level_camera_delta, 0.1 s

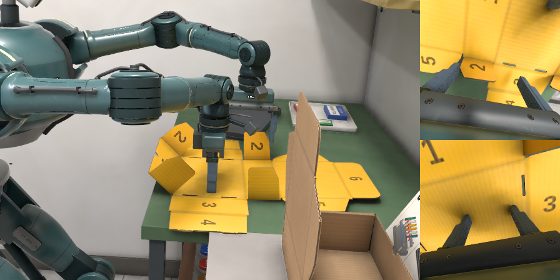R 29 478 1153, 1 100 0, -2 0 -100, 74. L 117 426 1331, 0 100 0, -100 0 4, 110. Base. Camera 1293, 2 32 95, 100 -5 0

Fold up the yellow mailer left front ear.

R499522499501500501499 L487486500500500508500 B500500500
